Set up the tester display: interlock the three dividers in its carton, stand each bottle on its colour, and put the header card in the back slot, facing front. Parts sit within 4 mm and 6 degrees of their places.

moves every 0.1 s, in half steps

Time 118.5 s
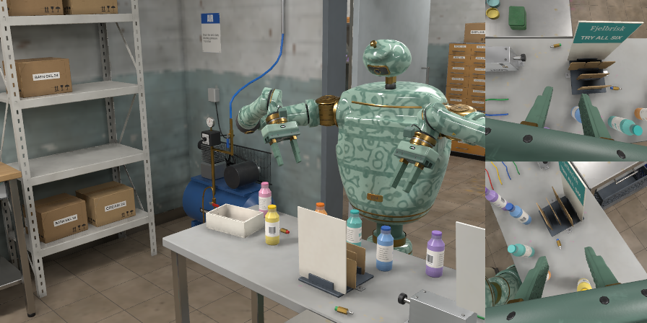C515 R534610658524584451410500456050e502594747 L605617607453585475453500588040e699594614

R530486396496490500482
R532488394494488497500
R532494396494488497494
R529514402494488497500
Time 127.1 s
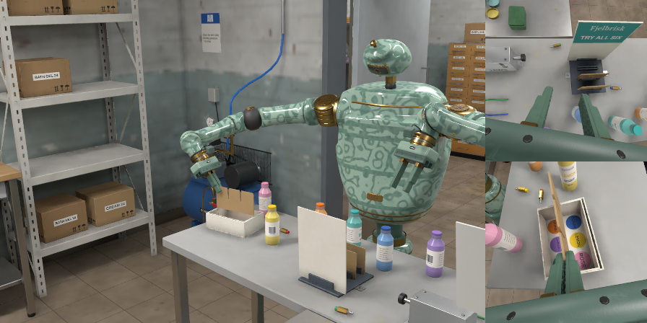C515 R474655728548579463440500420002e506599788 L605618607453585475453500588040e699594614

R501512506
R502514504
R502522502
R500528500
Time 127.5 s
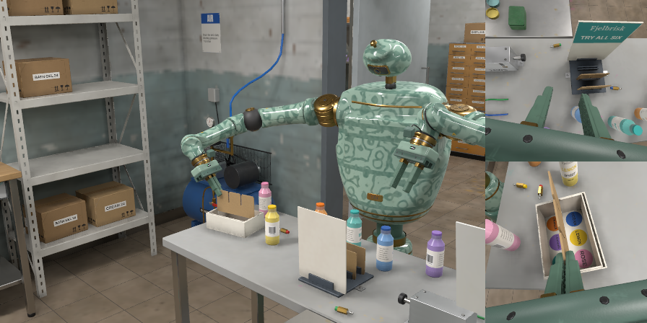C515 R474659729549579463440500420002e506599788 L606618607453585475453500588040e699594614

R500534500
R500540500
R502536500
R502532502
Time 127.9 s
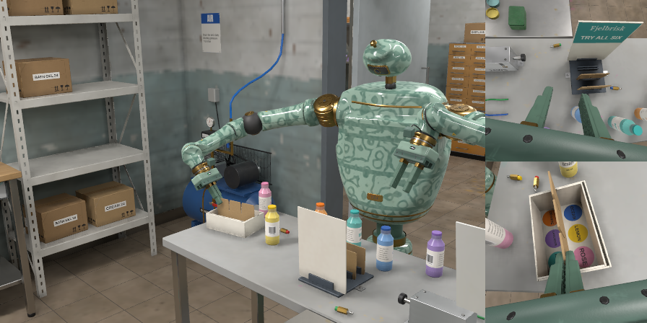C515 R474667729549579464440500420002e506603786 L605618607453585475453500588040e699594614

R500524502
R500516500
R500508500
hold
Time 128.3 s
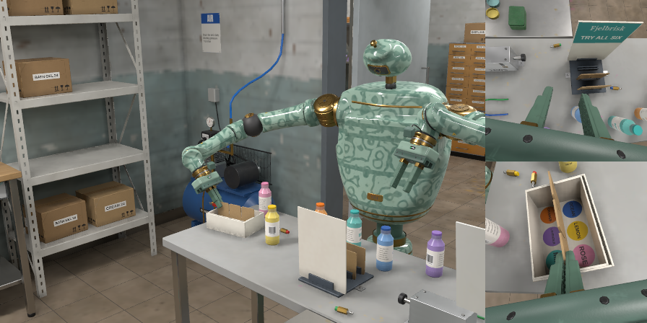C515 R474670729549579463440500420002e506604784 L606617607453585475453500588040e699594614

hold
hold
R500500500
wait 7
R500500500500500500524
hold
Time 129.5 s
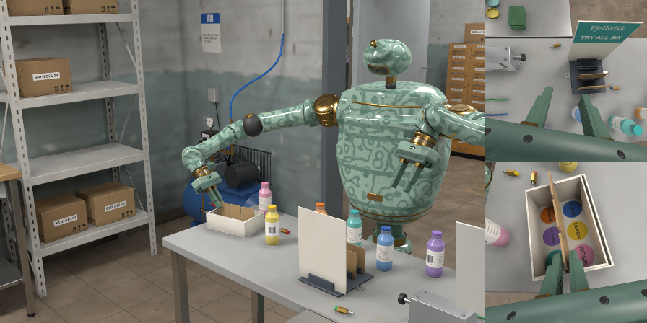C515 R474670729549579463440500420024e506604784 L606618607453585475453500588040e699594614

hold
hold
R502494500
R502478502
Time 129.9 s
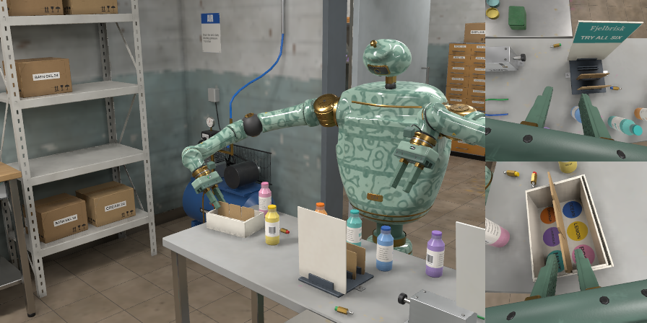C515 R474669728549579464440500420026e506604784 L606618607453585475453500588040e699594614

R500460502
R502436498
R507418493502502502500
R520412480
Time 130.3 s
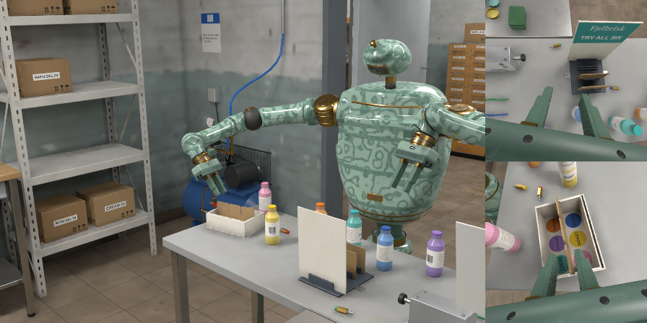C515 R475654727547580464439500421026e507599789 L605618607453585475453500588040e699594614

R536418463502502502500
R553436445504502502500
R564456434504502502500
R569476428504502504500
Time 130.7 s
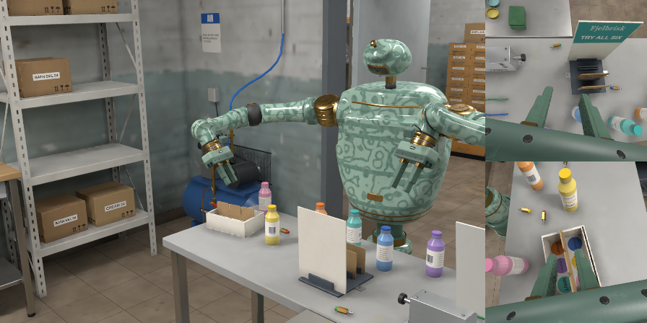C515 R487642715544582465438500422026e507595791 L606618607453585475453500588040e699594614

R571490426504504504500
R575500425504504504500
R575506425504504504500
R573510422504504504500
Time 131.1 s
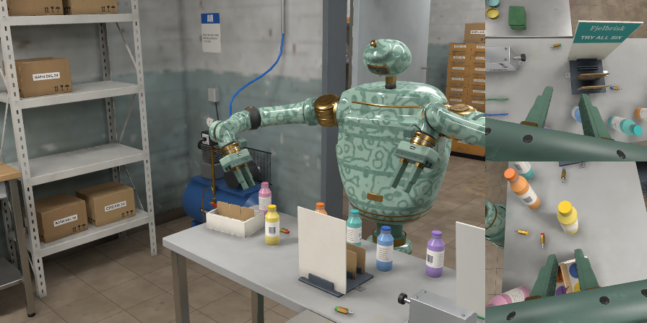C515 R503643698540585467436501424026e505598786 L606618607453585475453500588040e699594614

R573510424504504504500
R573510424504504504500
R573510424504504504500
R573510424504504504500
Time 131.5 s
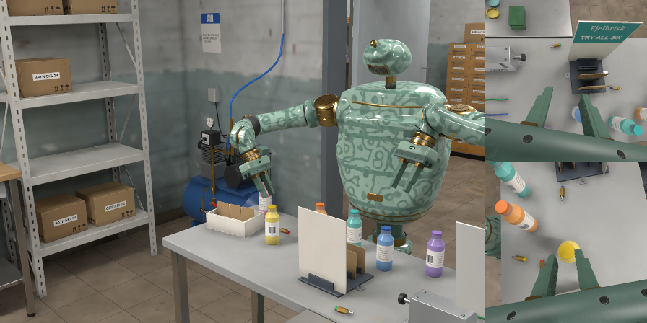C515 R519645681537588469433501426026e503604772 L606618607453585475453500588040e699594614

R571508426504504504500
R573508426506504505500
R573508426505504507500
R573510426503504506500
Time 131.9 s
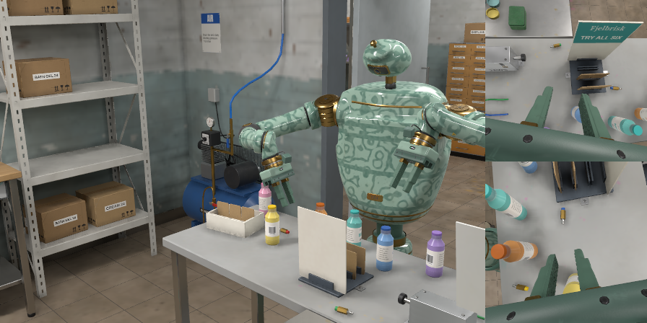C515 R535647664532590471431501428026e504608753 L606618607453585475453500588040e699594614

R571508426504504504500
R571508426504504504500
R573508424504504504500
R573510424504504504500
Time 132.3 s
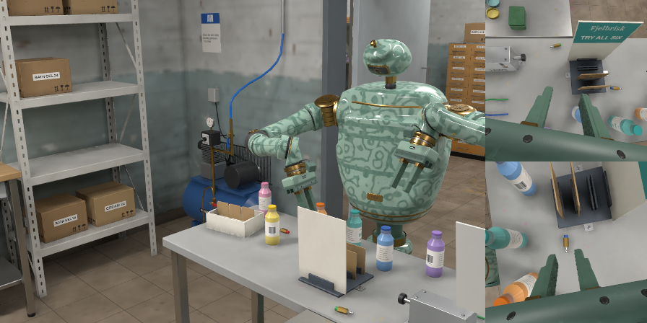C515 R550649648529592474429502430026e510610732 L606618607453585475453500588040e699594614

R571512426504504504500
R571514428504502504500
R566516432502502504500
R558518441
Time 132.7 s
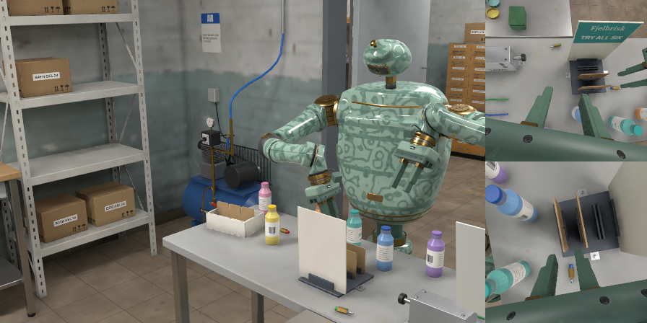C515 R566653632526594476428502431026e521610713 L606618607453585475453500588040e699594614

R545520452500502502500
R527520468
R516518483500502500500
R507510495
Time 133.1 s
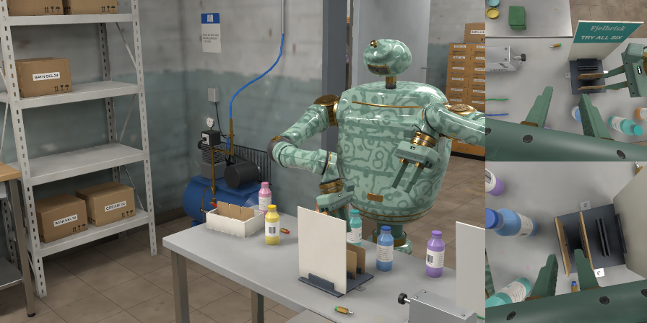C515 R571657626525594476427502432026e529611706 L606618607453585475453500588040e699594614

R502504500500500500500
hold
hold
R501512506
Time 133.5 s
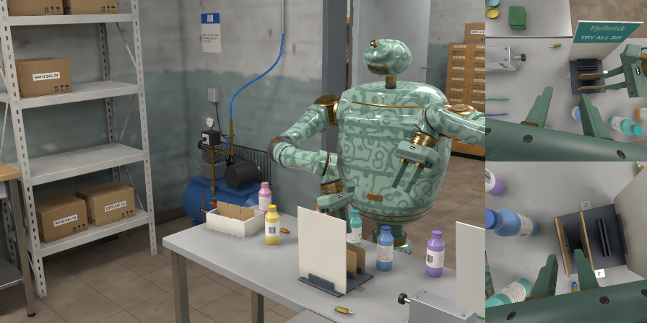C515 R571657626525594476427502432026e530611705 L606618607453585475453500588040e699594614

R501528512498502502500
R501542514
R499546512
R499542510
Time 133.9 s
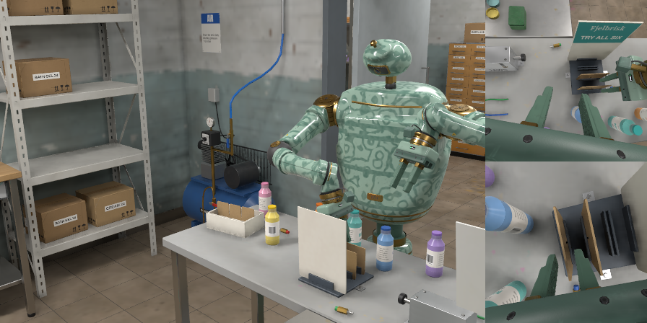C515 R571666628524594475426501432026e529616708 L606618607453585475453500588040e699594614

R497530506
hold
R500502500
hold
R500500500500502500492
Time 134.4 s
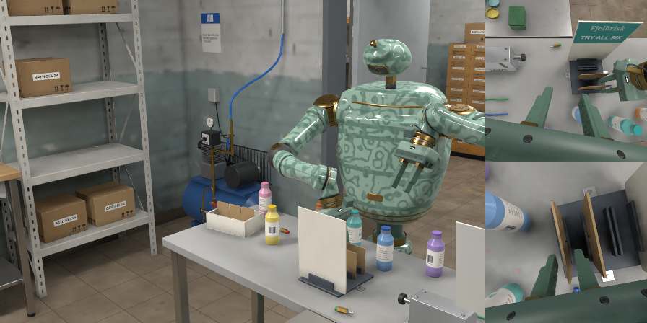C515 R571669629524594475426501432026e529618709 L606618607453585475453500588040e699594614

hold
R500500502
hold
R500500500500500500482
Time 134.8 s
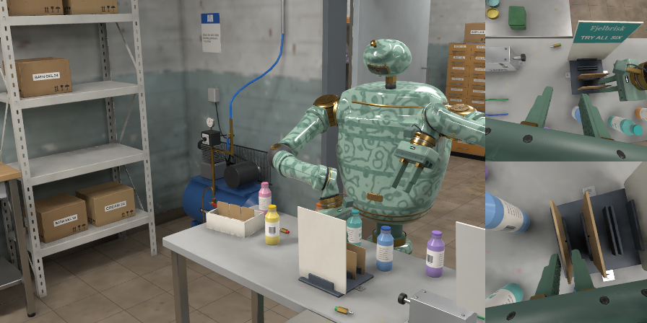C515 R571670629524594475426501433004e529618709 L606618607453585475453500588040e699594614

R500500500
hold
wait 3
R502480502
R500458502
